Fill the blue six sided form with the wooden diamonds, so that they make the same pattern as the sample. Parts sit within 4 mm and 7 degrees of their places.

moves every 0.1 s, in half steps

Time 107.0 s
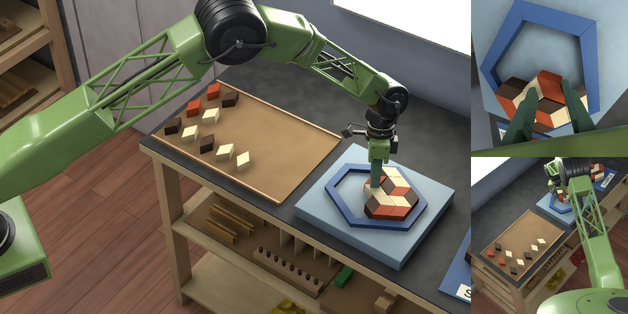C546 R576861577497598478512522597039e492728564

hold
R500484504
R497468510
R476472514502494501500
R451486519506488501506
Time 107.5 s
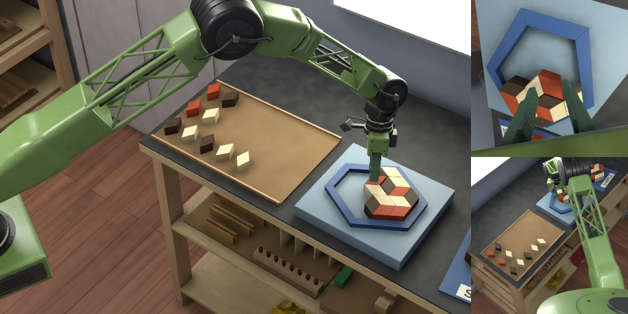C546 R574856579497598479510522597039e489724564

R427494526511484501500
R412496532512480502500
R407500534514478503500
R405500533514476503500
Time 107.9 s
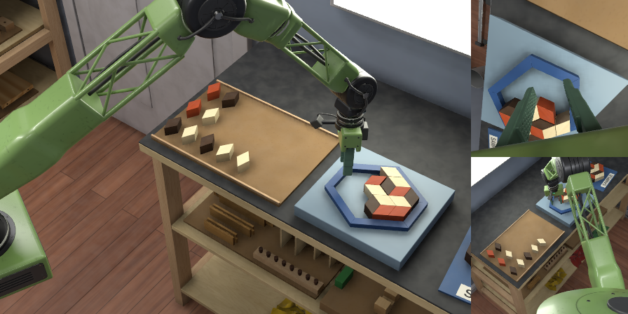C546 R556856586499599487496513599045e480711566

R403500532512476502500
R403500536513476500500
R403500536513476500500
R403498532511476501500
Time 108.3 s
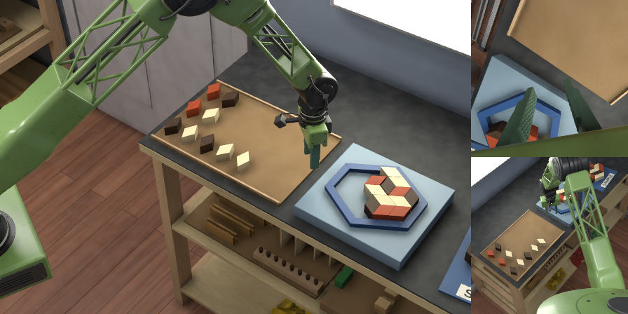C546 R535856594501600497477503597045e471700569

R403500532508478502500
R404502530504478502500
R404508530500476500500
R407516529499476502500
